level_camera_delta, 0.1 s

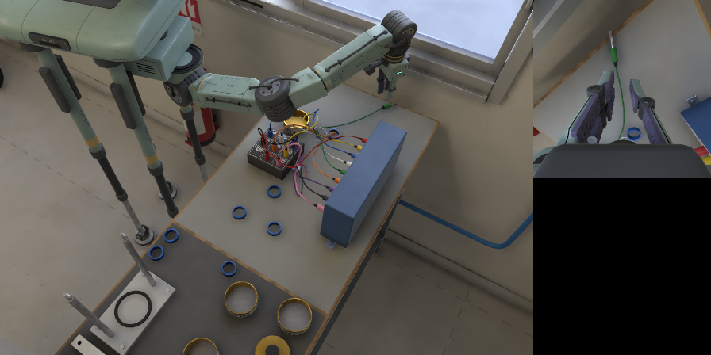R 342 954 983, 9 99 9, 32 6 -95, 21. Base. Camera 1963, -2 82 57, 100 3 0

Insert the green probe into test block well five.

R515527522501489498500
